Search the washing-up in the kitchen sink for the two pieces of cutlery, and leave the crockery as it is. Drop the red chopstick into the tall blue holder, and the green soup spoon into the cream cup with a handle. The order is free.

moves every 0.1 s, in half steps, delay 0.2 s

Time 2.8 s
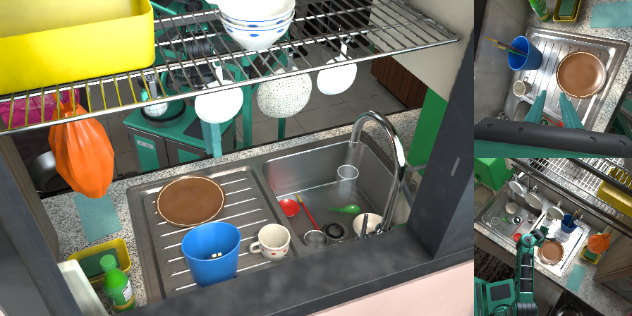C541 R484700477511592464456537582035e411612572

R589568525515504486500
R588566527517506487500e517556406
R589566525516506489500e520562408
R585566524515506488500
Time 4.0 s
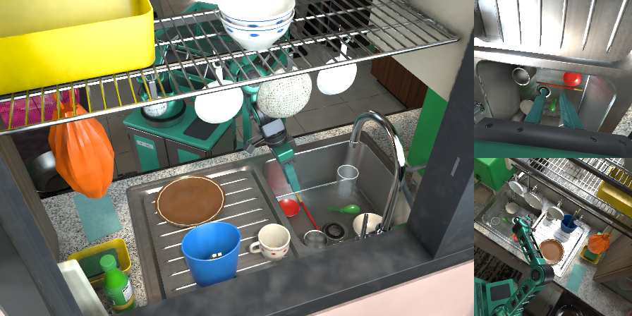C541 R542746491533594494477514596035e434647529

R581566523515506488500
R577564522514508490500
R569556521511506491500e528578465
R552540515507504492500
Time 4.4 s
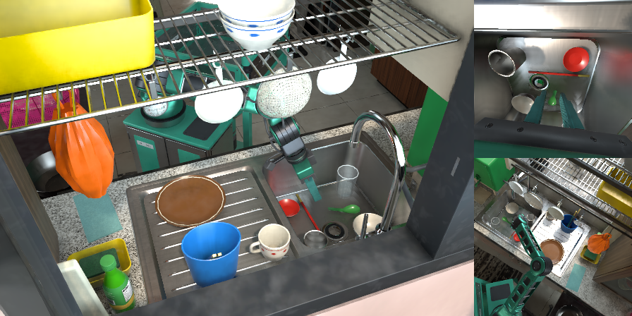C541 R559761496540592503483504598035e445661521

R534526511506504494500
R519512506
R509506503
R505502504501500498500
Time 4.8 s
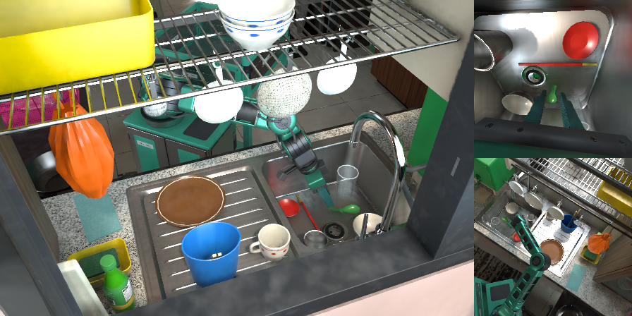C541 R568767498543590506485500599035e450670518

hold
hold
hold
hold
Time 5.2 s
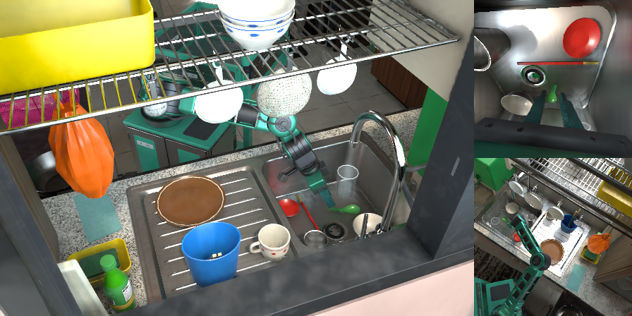C541 R568768498544589507485500599035e450670518

hold
R501496503
hold
hold
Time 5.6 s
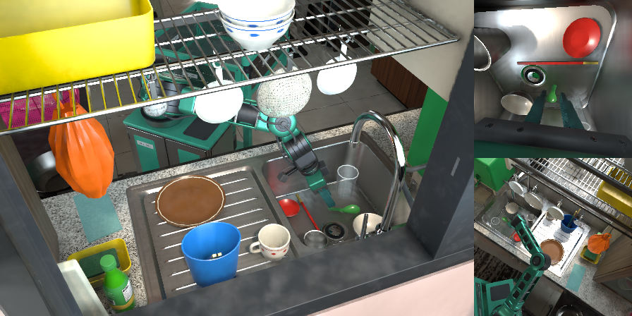C541 R568768498544589507485500599035e450670518

hold
R507516504
R513532506
R519546506500498500500
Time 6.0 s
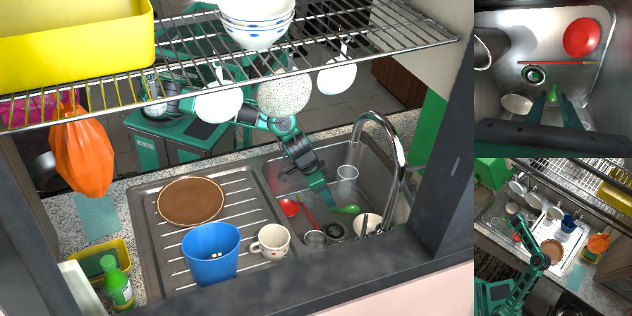C541 R569769498544589507485500599035e450671518

R520552504
R516548503e511546485
R511532506e504538487
R507524504
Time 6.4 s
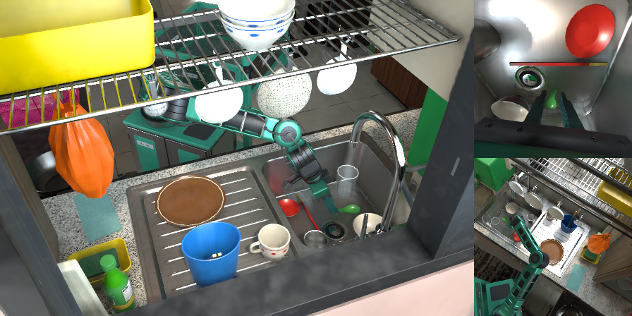C541 R572779499544589507484500599035e455678516

R504512501
R502504501
hold
hold
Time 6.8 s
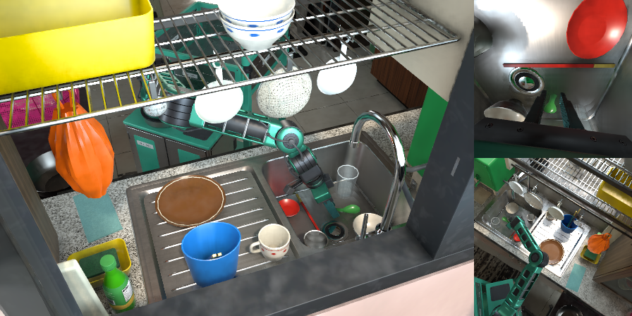C541 R573783499544589507484500599035e456680516

hold
R499500502500500500466
hold
hold
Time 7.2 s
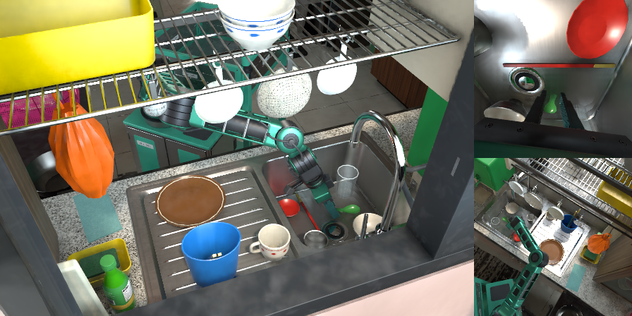C541 R573783499544589507484500599035e456680516

R501498503
hold
hold
R498490499
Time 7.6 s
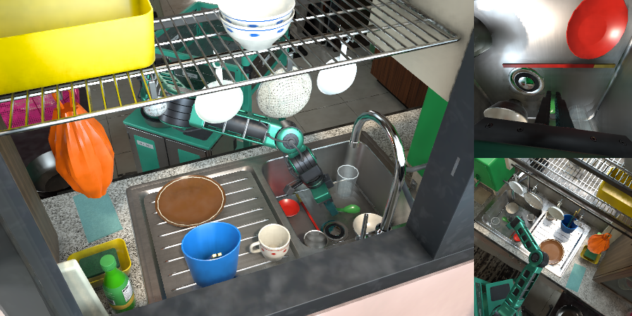C541 R573783500544589507484500599011e456680516

R494474500
R487456500
R484440499
R481430500e470470503
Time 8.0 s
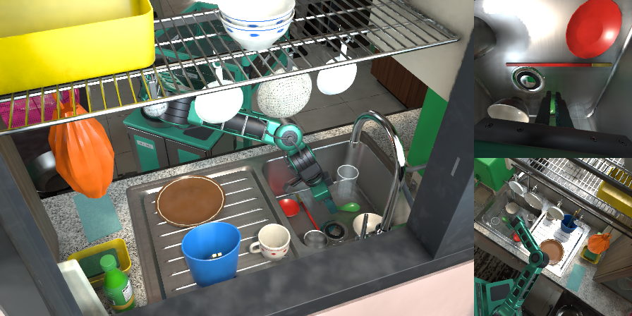C541 R572778499544589507485500599011e454676516

R481430500e470472503
R482440498e473476504
R489456501e480484502
R494476500e486498497
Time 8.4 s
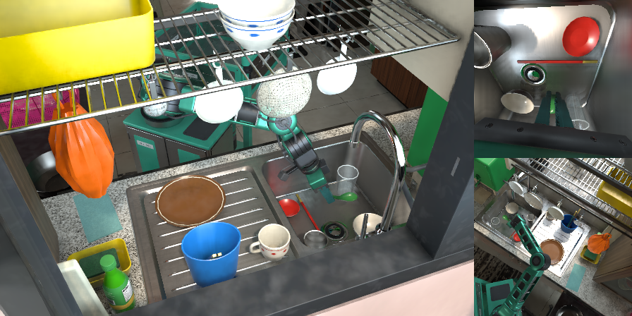C541 R568763499544589507485500599011e449668519

hold
hold
R501498503
hold
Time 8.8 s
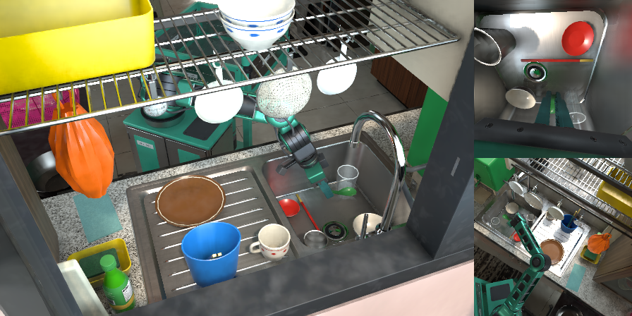C541 R567760498544589507484500599011e448666519

R497494497497500503500
R491488491491500508500
R481476481485500512500
R472466472479500518500
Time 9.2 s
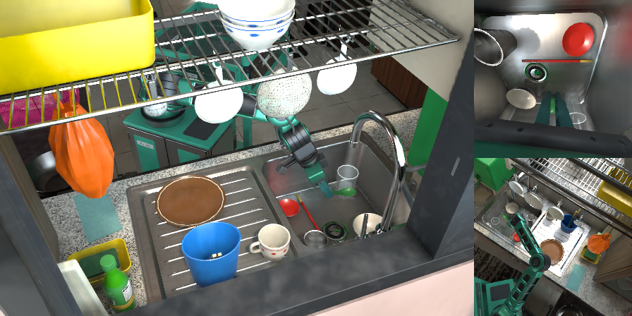C541 R566759497542591505484502599011e449664521

R467460466474500521500
R462454462471500524500e527456539
R459452459471502524500
R459448459470502526500
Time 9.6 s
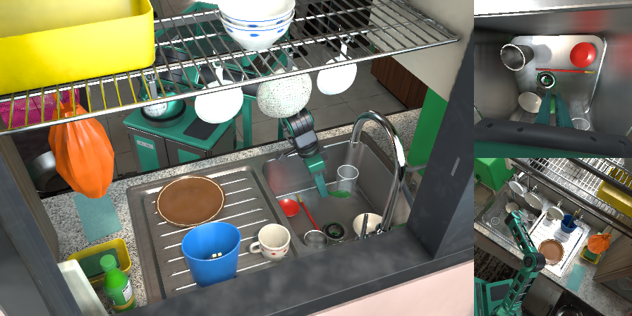C541 R558751490528595488483517597011e455652530

R459448459470502526500
R459444459468502525500
R458444456469500523500
R458440456471500524500
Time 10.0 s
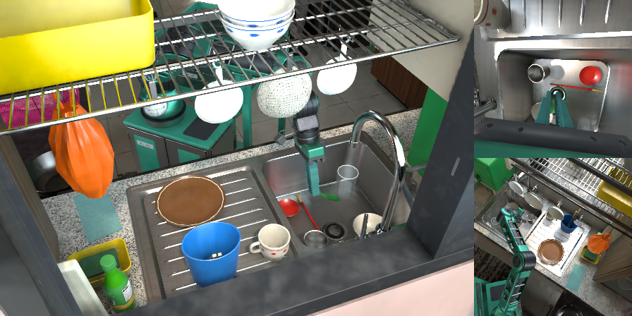C541 R549740480511594467479534592011e463642542

R458440454471502524500e524492523
R458440454469502523500e524494523
R456442454468500525500e525488534
R460440455469498523500e527484541
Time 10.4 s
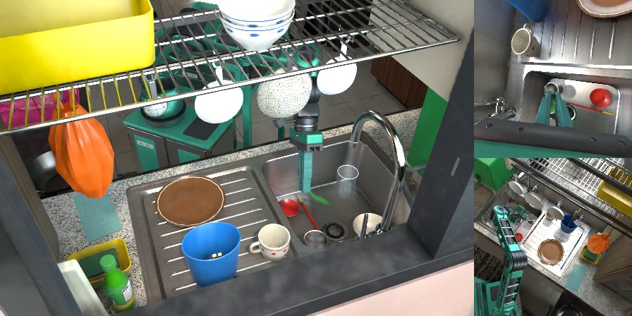C541 R539727470495585448472549583011e469638550

R461442453469498523500e523490533
R457442452469498523500e518498521
R454444449470498526500e516500516
R447444444471500524500e510502508
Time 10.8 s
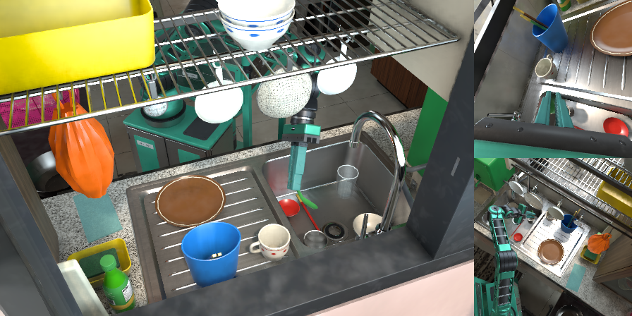C541 R529714459482569430461560570011e475634560

R440448440471500524500e503504497
R434456438475498525500e503504497
R446468448482498523500e503508491
R458482461487500519500e502514482
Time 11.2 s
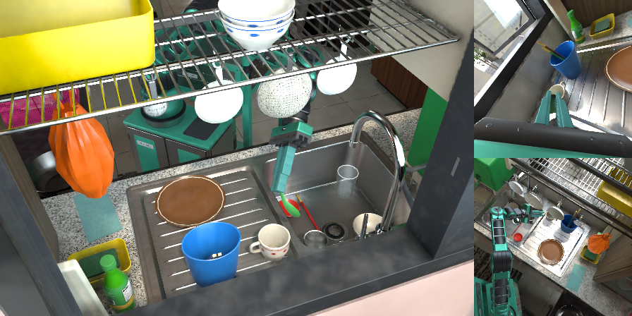C541 R516703446471550419449564558011e477633564

R473496474494500513500
R487502487497500508500
R496502494
hold
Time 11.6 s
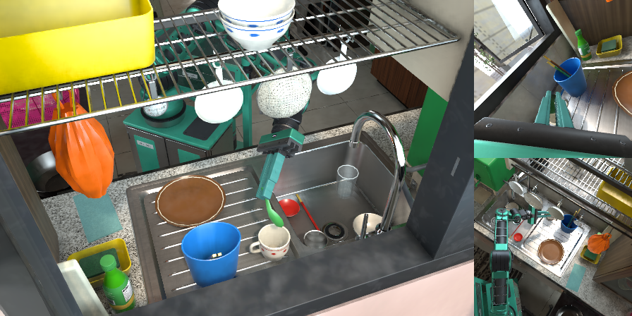C541 R509702440466542416442561554011e478634563

R501498503
hold
hold
R502512494503498505500
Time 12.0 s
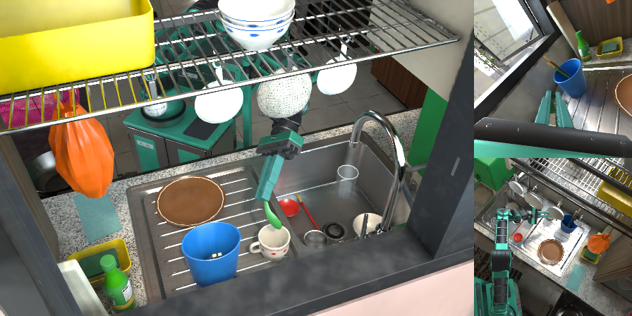C541 R509702439466542416442561554011e479635562

R504526489505498510500
R506542487508498513500
R509552492510498514500
R508550494509498511500
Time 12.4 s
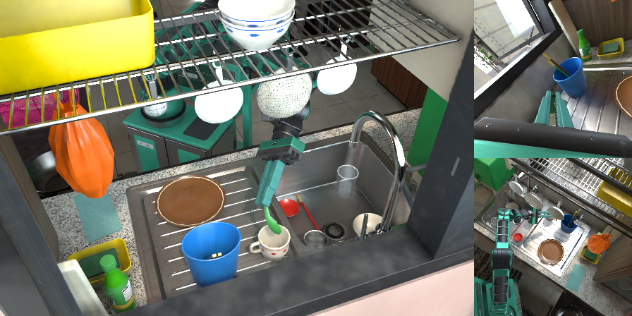C541 R510708437465543417437555556011e482639560

R509542499508498509500
R506534500508498509500
R506528500506500506500
R504514501503500503500
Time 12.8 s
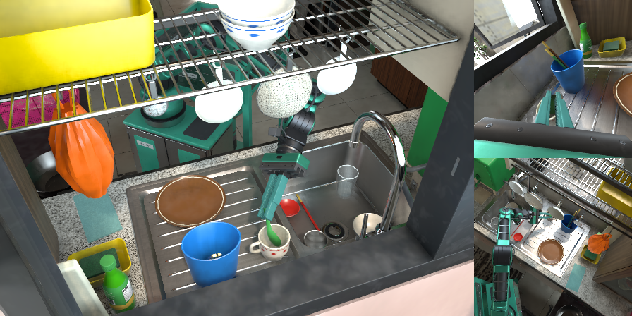C541 R511717436462546420433546558011e486645557

hold
hold
hold
R501498503500500500519
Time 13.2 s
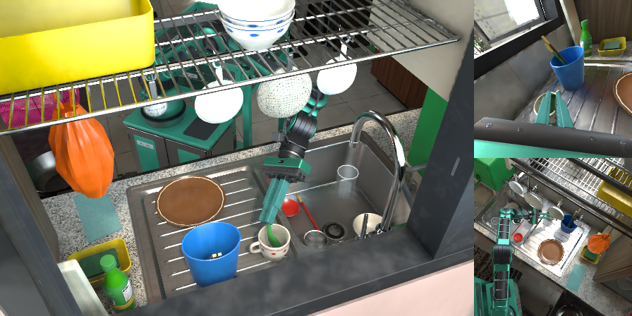C541 R512719436461547420432544559011e487646557

hold
hold
hold
hold
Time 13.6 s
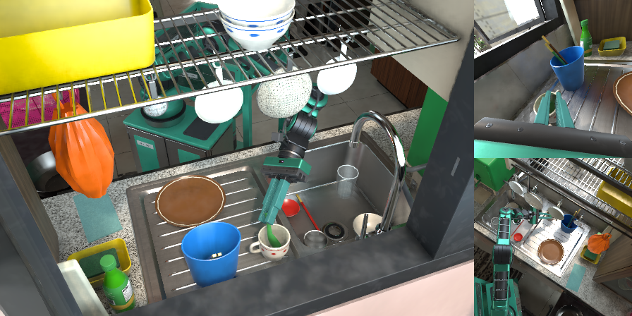C541 R512719436462547420432544559030e487646557

hold
R505492510
R513482525
R525472544502498501500
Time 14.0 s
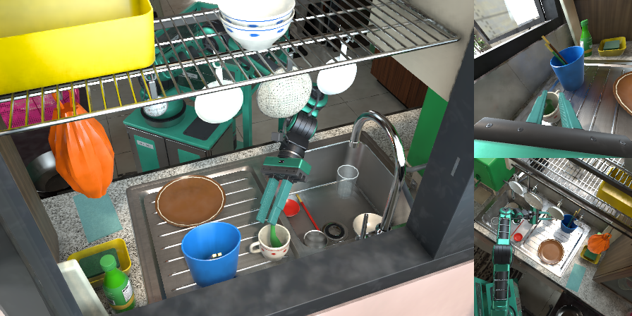C541 R512719436461547420432544559030e487646557

R540468564503494503500
R549486567506486506500e504478533
R555520556512476508500e497480522
R553548543515470511500
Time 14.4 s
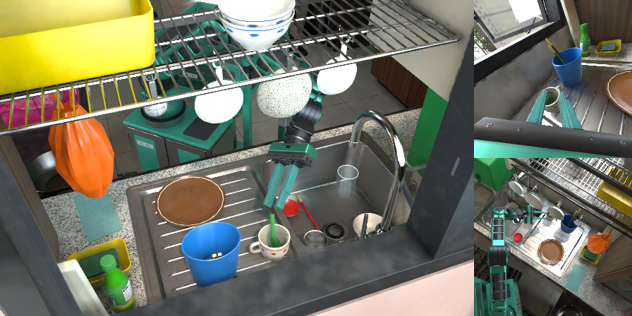C541 R520714448465548419428541556030e488640565

R551558538517468512500
R551560536517468512500
R549560535517468512500
R551560538518468510500
